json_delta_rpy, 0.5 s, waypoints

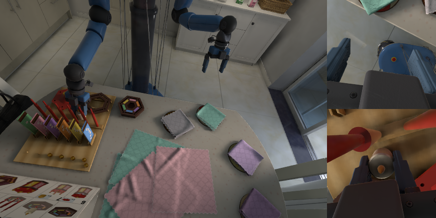R 478 -366 50, 29 -11 -95, -35 -94 0, 37. L 365 340 243, 26 0 -97, 0 -100 0, 94. Base. Camera 965 -120 768, -55 22 -81, 16 98 15

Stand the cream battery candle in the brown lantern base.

{"right": {"position": {"x": -1.6, "y": 13.6, "z": 24.0}, "rotation": {"roll": 0.0, "pitch": 0.0, "yaw": -0.5}, "grip": 0.34}, "left": {"position": {"x": 0.1, "y": -0.1, "z": 0.0}}, "base": {"forward": 0.1, "left": 0.0, "turn_left": 0.0}}
